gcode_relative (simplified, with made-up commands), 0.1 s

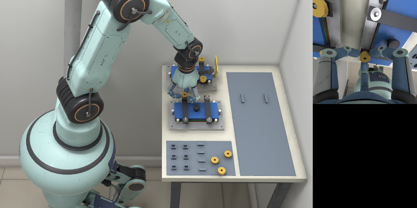R 304 164 49, 0 0 -100, -32 -95 0, 26, tips 0 -22 132, 18 10 132, -19 9 132. Base. Camera 194 -843 1209, 0 64 -77, 100 -1 -1

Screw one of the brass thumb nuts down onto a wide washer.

G91 G1 X0.2 Y0.3 Z0.3 A-0.1 B0.0 C12.2 S26.4
